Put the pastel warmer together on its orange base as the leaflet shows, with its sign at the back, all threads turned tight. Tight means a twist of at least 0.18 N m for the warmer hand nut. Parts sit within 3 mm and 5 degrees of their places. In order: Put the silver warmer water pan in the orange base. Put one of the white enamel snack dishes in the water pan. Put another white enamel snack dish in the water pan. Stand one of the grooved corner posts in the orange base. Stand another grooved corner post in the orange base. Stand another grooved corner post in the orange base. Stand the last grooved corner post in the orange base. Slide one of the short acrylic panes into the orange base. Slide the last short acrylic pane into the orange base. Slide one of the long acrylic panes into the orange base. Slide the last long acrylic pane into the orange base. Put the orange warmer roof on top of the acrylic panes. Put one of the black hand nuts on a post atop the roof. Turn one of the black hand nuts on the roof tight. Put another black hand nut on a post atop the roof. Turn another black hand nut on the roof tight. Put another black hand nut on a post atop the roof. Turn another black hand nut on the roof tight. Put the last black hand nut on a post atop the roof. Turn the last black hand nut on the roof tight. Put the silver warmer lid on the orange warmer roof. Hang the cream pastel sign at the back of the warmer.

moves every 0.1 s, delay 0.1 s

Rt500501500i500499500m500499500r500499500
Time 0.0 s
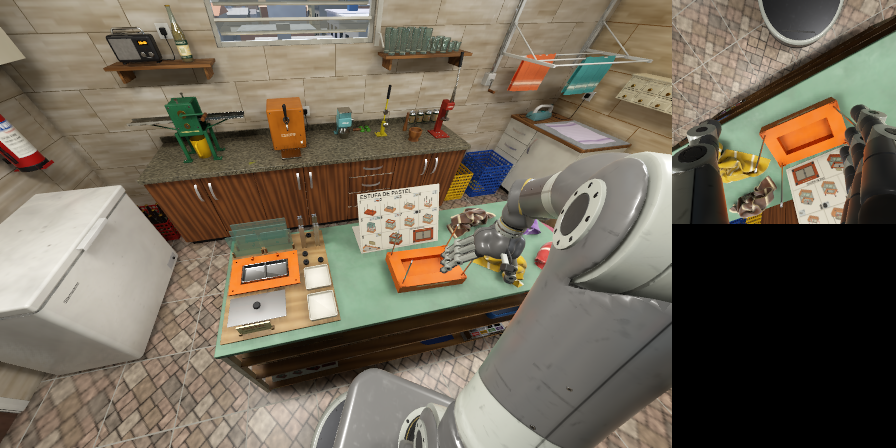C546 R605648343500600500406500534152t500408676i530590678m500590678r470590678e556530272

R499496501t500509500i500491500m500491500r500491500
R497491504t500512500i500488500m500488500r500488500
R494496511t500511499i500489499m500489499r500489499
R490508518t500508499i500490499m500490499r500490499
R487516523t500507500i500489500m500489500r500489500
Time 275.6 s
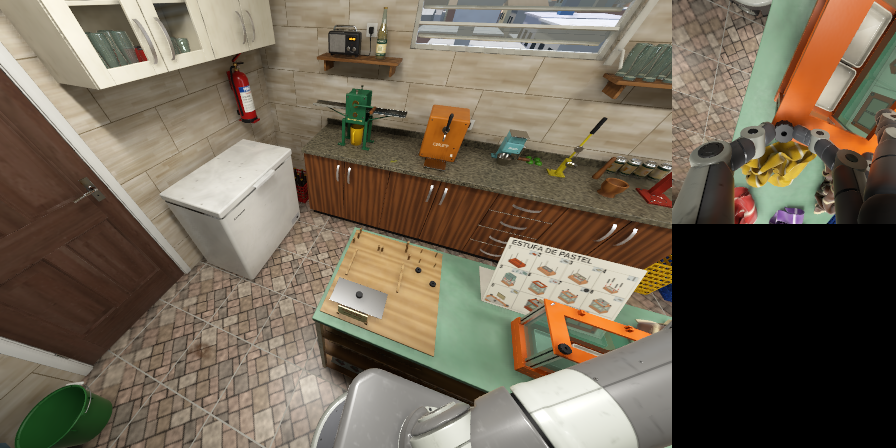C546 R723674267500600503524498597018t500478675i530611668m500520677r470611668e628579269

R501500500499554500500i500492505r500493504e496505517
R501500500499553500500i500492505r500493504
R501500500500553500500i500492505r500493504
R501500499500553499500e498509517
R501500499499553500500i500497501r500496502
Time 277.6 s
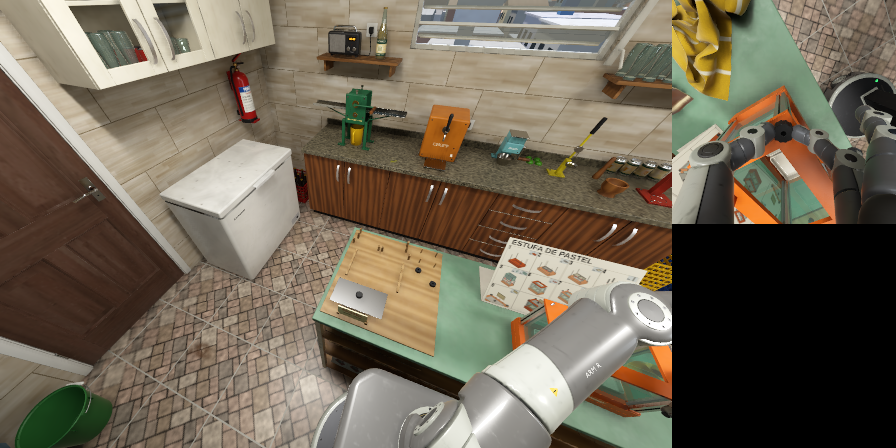C546 R722675267498600499406498465018t500477675i530595676m500519677r470597676e628606290

R500500500500552500500
R500500500501542500500
R500500500500530500500
R500500500500516500500
hold
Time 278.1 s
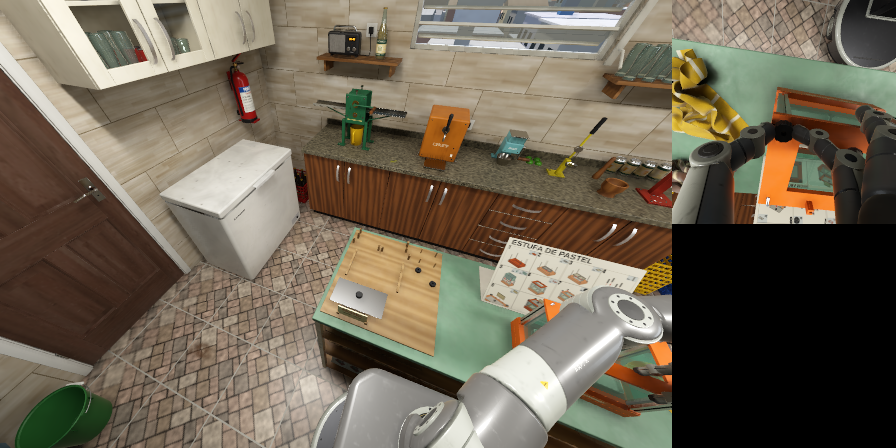C546 R722675267498600500405498532018t500478675i530595676m500519677r470597676e628610290

hold
Rt500511496m500485494r500499500
R500500500500498500500t500504499m500495499
R500500499500491500500t500499500m500501500r500501500e500501500
R500499499500481500500t500498500m500502500r500501500
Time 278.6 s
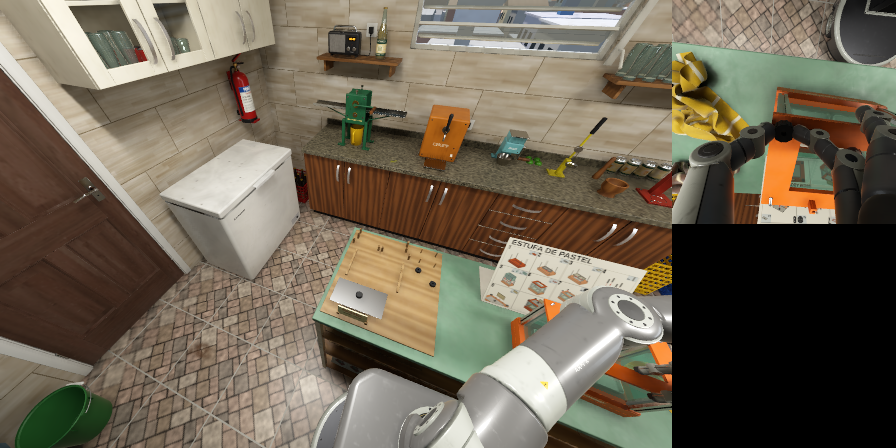C546 R723675267498600501404498527020t500477675i530595676m500521678r470596676e628610290

R500499499500467500500t500496500m500502500
R500499499500454500500t500496500m500503500
R499498500500449500500t500494500i500514492m500505500r500513492e497487500
R500498500500448500500t500496500i500517491r500520487
R500499500500447500500i500517490r500520487
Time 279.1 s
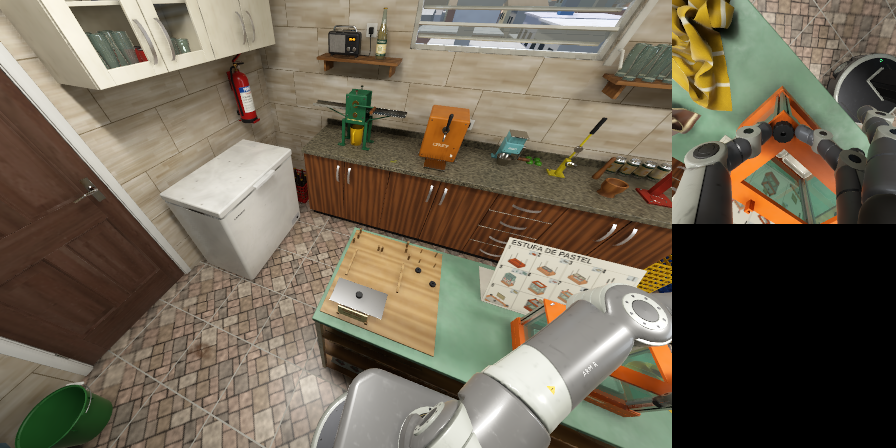C546 R723674267498600499415498447032t500471676i530605671m500526678r470607670e628604289

R500499499500446500500i500515490r500516489
R500500500500446500500i500513490r500510492e498487498
R500500500500446500500i500511492
R500500500500445500500r500503497
R500499500500445500500r500504496
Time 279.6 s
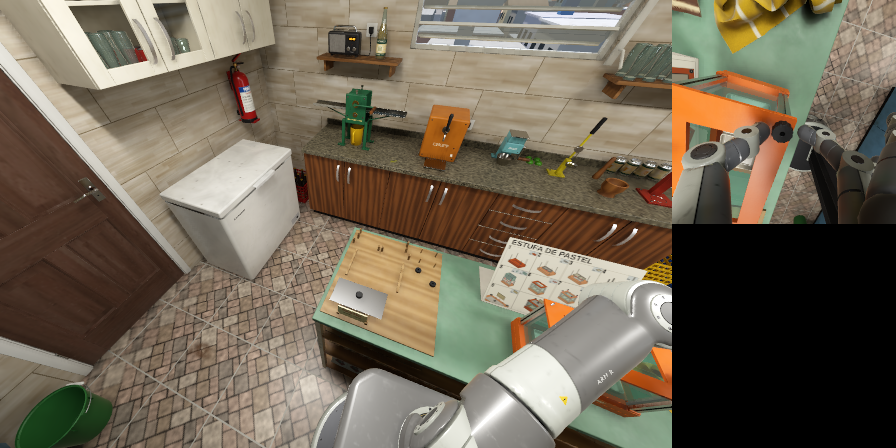C546 R723674267500600498504498400034t500470676i530624658m500528678r470621660e626595287

R500499500500446500500i500501499e499486494
R500499500500446500500r500505496
R500500500500446500500r500503497
R500499500500446500500r500504497
R500499500500446500500r500501499e500488490
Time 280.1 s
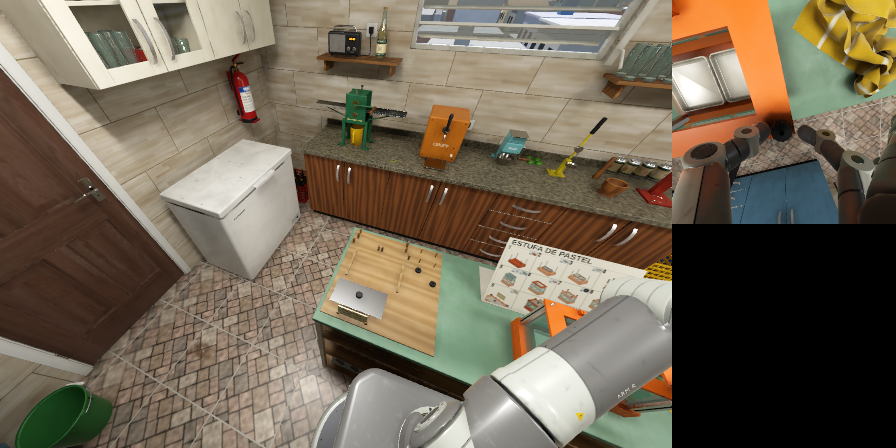C546 R723674267502600499589498454034t500470676i530624657m500528678r470624657e626587282

R500499500500446500500
R499500500500446500500
R499500500500447500500r500501499
R500499500500449500500
R500500501500449501500e503496487
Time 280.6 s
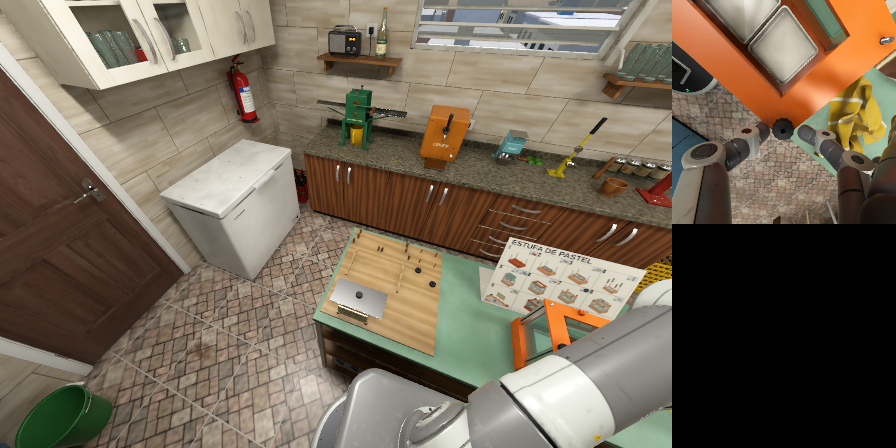C546 R723674267502600501586498551034t500470676i530625657m500528678r470623659e626581275

R500500500500448500500
R499500500500448500500
R499499500500449500500
R500499500500449500500
R500500500500453500500e503499490
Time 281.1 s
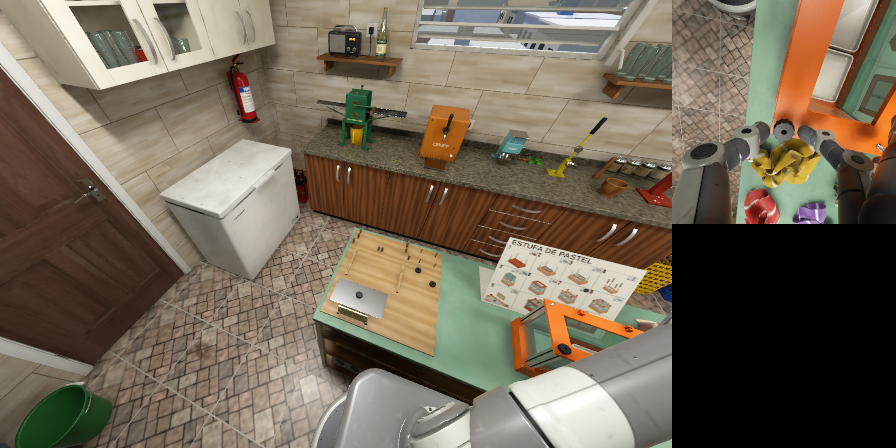C546 R723674267500600502503498600034t500470676i530625657m500528678r470623659e628578267

R500500500500463500500
R499500500500475500500
R499499500500489500500
hold
R500500500
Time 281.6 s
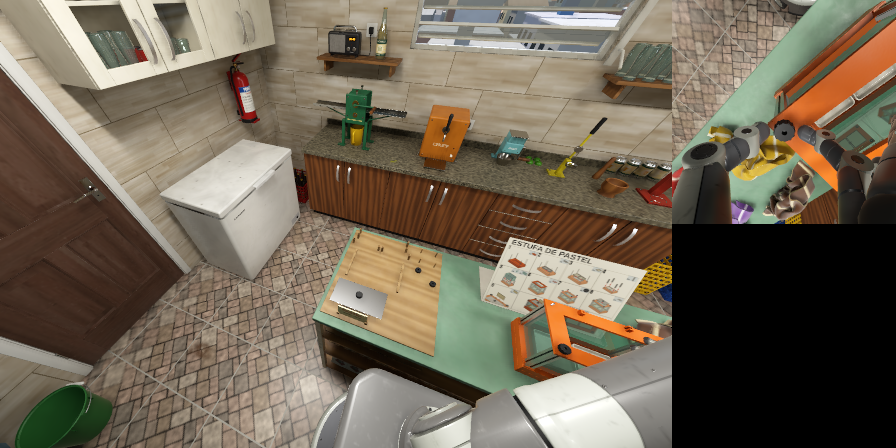C546 R723674267499600502464498593034t500470676i530625657m500528678r470623659e628577265

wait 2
Rt500503500m500497500
R500501500t500511500m500489500
Rt500505499i500498502m500492498r500501499
R500501500500501500500t500502500i500501500m500498500r500502498
R500500500500504500500t500504500
R500500500500508500500t500509498i500499501m500487496r500501499
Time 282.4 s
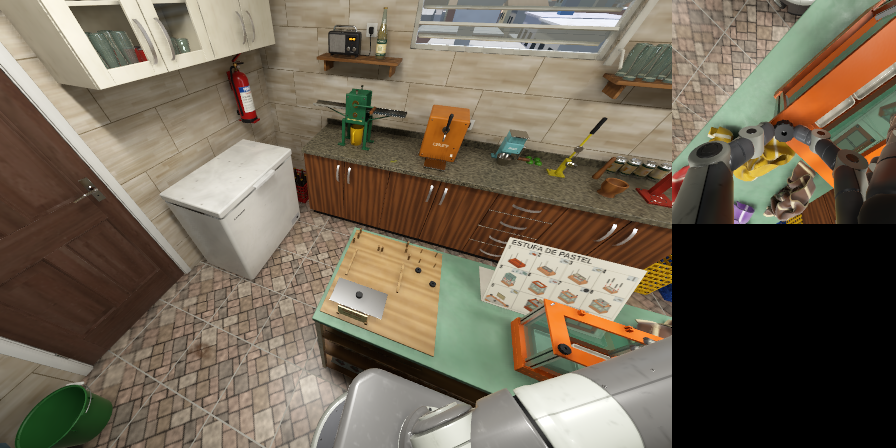C546 R723675267499600502465498594023t500476675i530625657m500522677r470622659e628578265

R500500500500516500500t500518493i500495505m500472488r500498502
R500500500500525500500t500524489i500491507m500461480r500494505
R500500500500538500500i500491507r500492507
R500500500500548500500t500524489i500492506r500491506
R500500500500552500500i500492506m500463481r500493505e497505516
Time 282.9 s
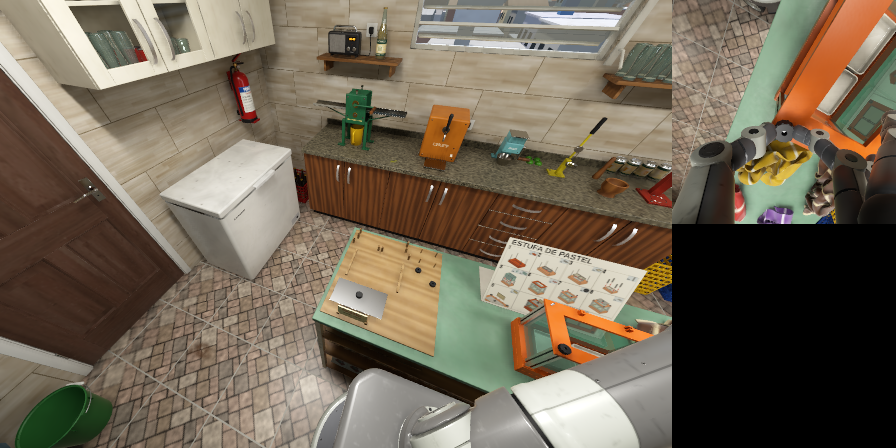C546 R723675267500600502515498599017t500479675i530616664m500520677r470615666e627579269

R501500500500553500500i500492505r500493505
R501500500499552500500i500492505r500492505
R501500499500552500500i500492505r500495503
R501500499500553500500i500492505r500499500
R501500499500553500500i500493504r500498501e499511516
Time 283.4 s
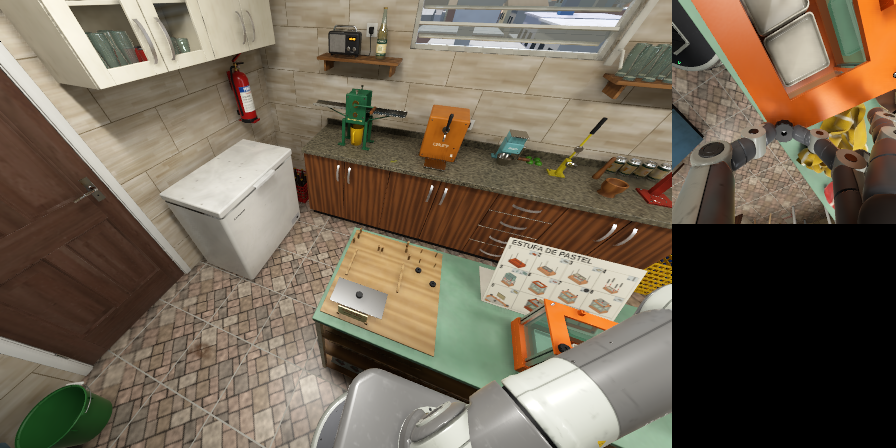C546 R723675267502600501591498540017t500479675i530604672m500519677r470604672e626582277

R502500499499552500500i500496502r500496502
R502500499499552500500
R501500499500553500500i500499500r500496502
R501500498500553500500
R501500498499552500500i500498501m500464482r500497501
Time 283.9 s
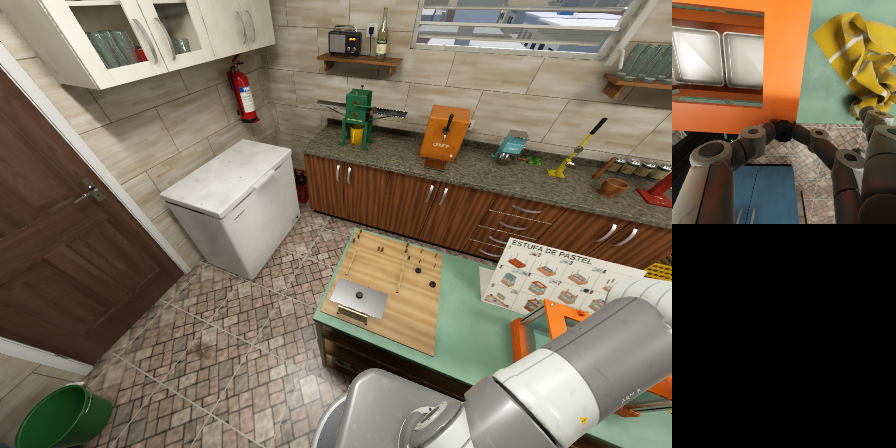C546 R723675267501600499582499443017t500478675i530598675m500519677r470600674e626589284

R501500498499552500500i500497501r500497501e501517509
R501500498500553500500
R501500498500553500500r500496501
R501500498500552500500
R500500498499552500500e502516505
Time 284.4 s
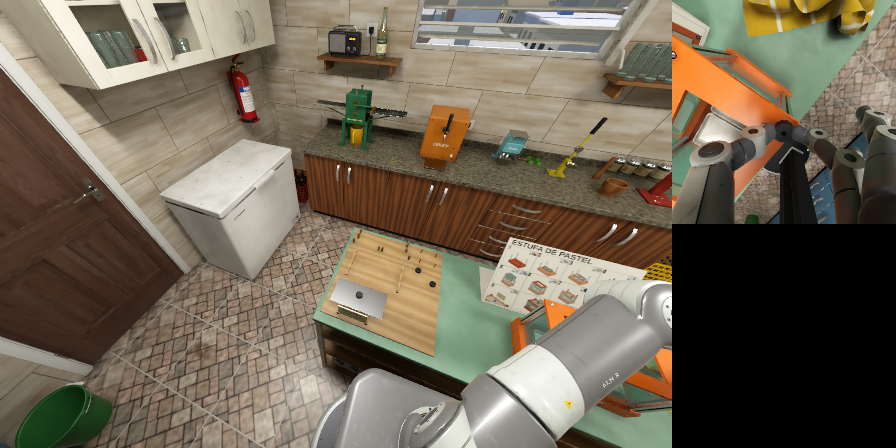C546 R723675267499600498496498400017t500478675i530595676m500519677r470595676e627597288

R500500498499553500500
R500500498500553500500
R500500498500552500500
R500500498500550500500e502516502
R500500499500546500500
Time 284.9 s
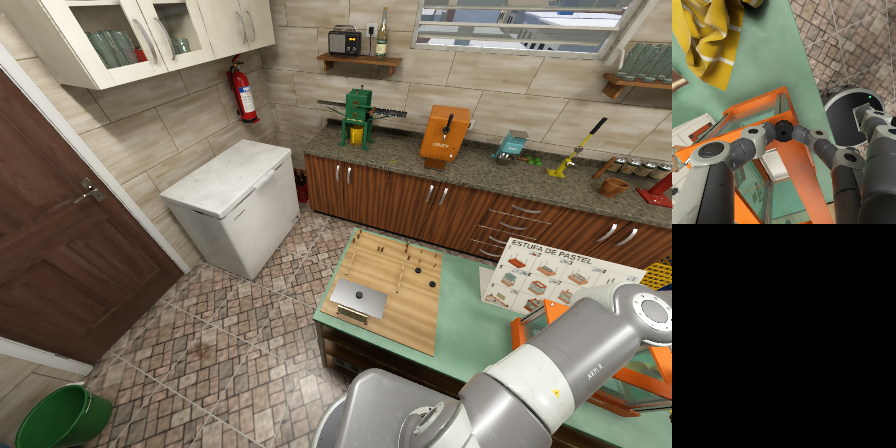C546 R723675267498600499414498448018t500478675i530595676m500519677r470594676e628605290

R500500499500541500500
R500500499500536500500
R499500499500530500500
R499500499500524500500
R499500499500520500500
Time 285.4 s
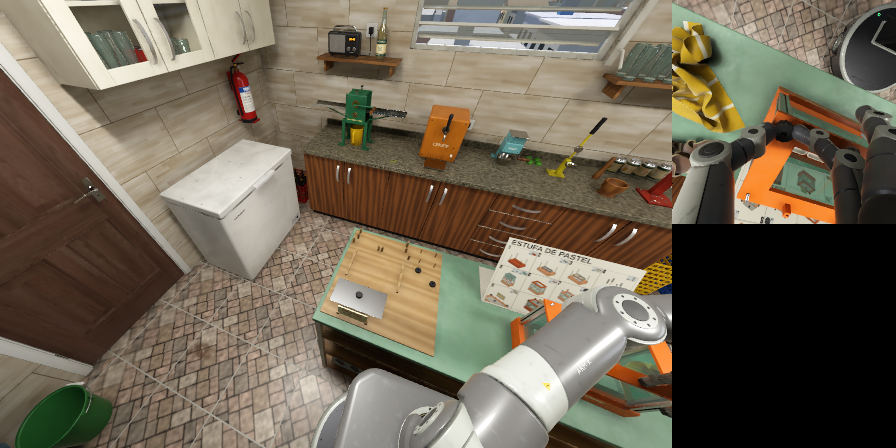C546 R722675267498600500401498513018t500478675i530595676m500520678r470594676e628609290

R499500500500516500500
R500500503500509500500
hold
hold
R500500501500500500500
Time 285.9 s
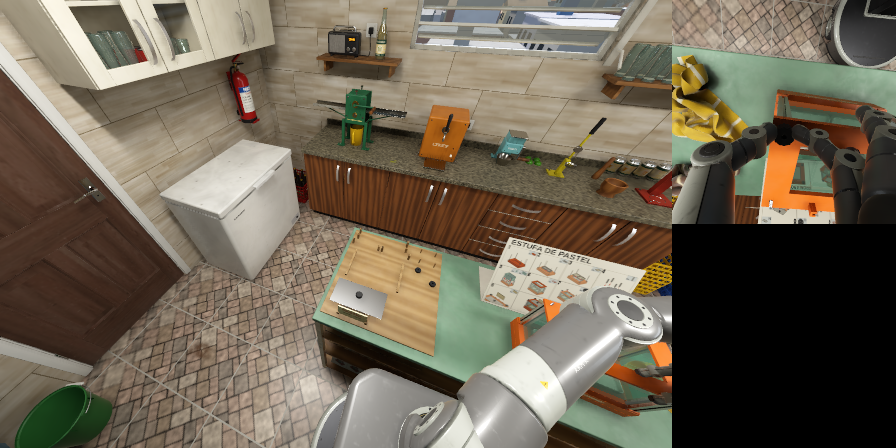C546 R722675266498600500405498532016t500480675i530595676m500519677r470594676e628611291

hold
hold
hold
R500500500500500500500
hold
Rt500521490i500499500
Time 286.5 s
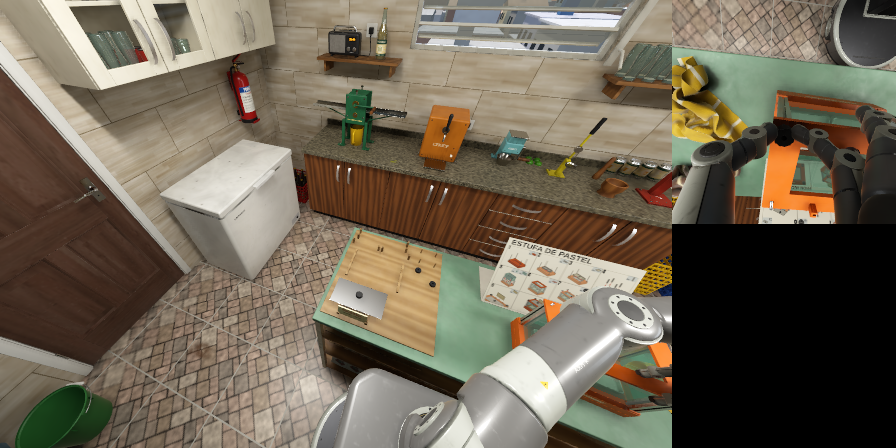C546 R722675265497600499405498532014t500481674i530595676m500518677r470594676e628611290

hold
Rt500520491m500466482
R501500504501498500500t500510496m500483493
R501500507501497499500t500499500i500501500m500500501
R501500508501495499500t500498500m500501500
R501500507501493500500t500497500m500502500
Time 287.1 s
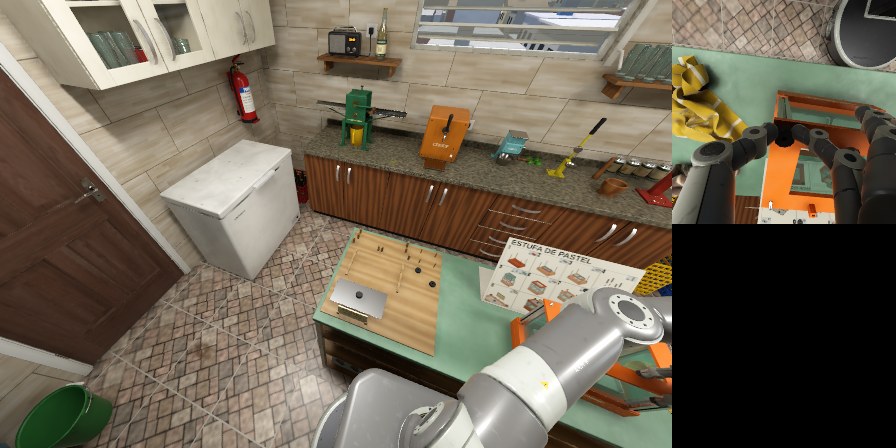C546 R722675266498600500404498529019t500479675i530595676m500520678r470594676e628610291

R501501505501495500500t500497500m500502499
Rt500494500i500510495m500506499r500510495
Rt500492500i500519490m500506499r500516491
R500500500500499500500t500492501i500523486m500506500r500522488
Rt500496501m500502501r500517490
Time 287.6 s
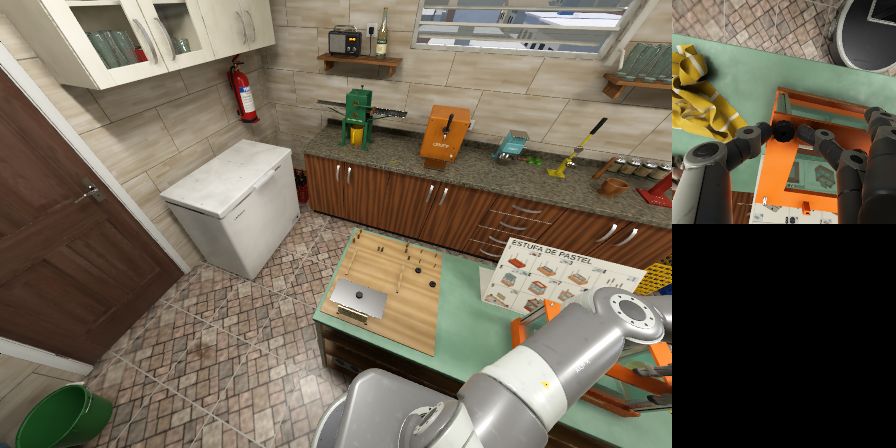C546 R723675267498600501403498525034t500470675i530613667m500528677r470608669e628610290

Rt500499501i500510491r500512492
Ri500509492r500508493
Rt500501500r500507494
R499497501i500507494
R498487502500499500500
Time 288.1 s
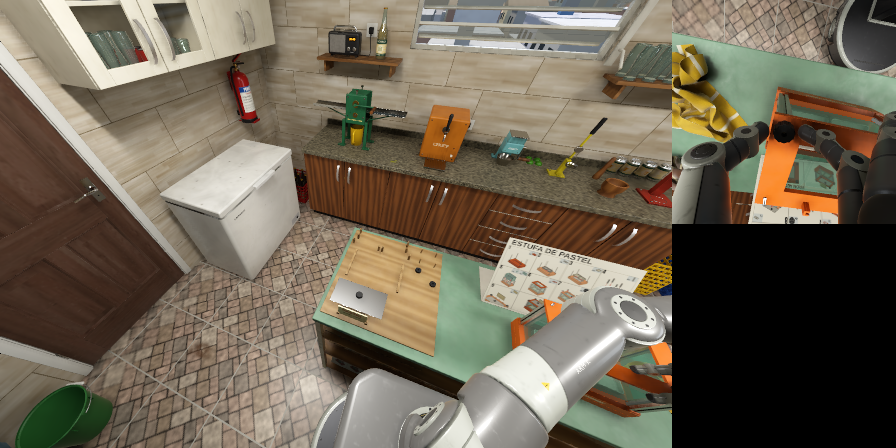C546 R722675267498600501403498524036t500469676i530622660m500528678r470624658e628609290

R496478504500497500500
R489478510500492500500
R481484519500486500500m500501500
R472493529500480500500
R465498535499476500500e468487538
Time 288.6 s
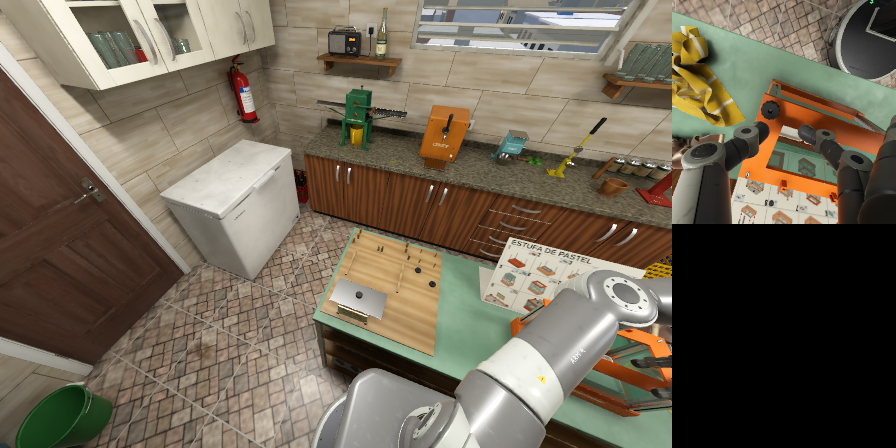C546 R714666275498600501400498504036t500469676i530625657m500528678r470625657e620601300

R462501537499474501500e463490538
R462502536499473501500
R462502536499473501500
R462502536499473501500
R462502536499473501500
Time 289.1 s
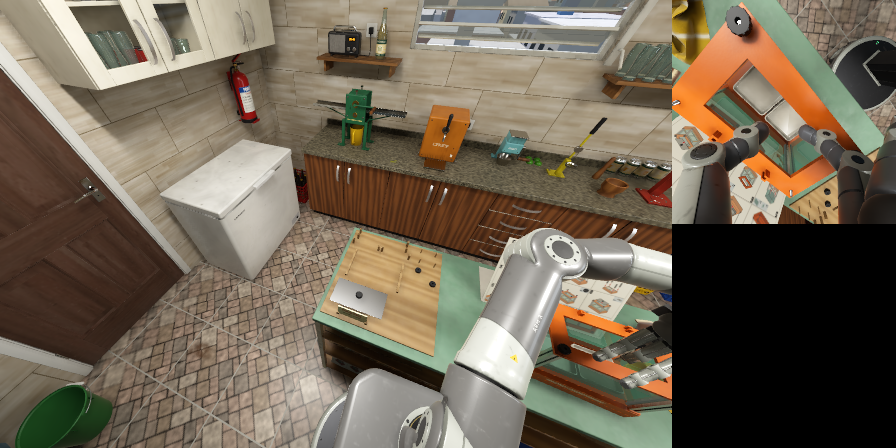C546 R694667295499600499411499455036t500469676i530625657m500529678r470625657e598593317

R462503536499473501500
R462502536500474501500
R463501536500474501500e461488514
R463502536499473501500
R463503537499473501500
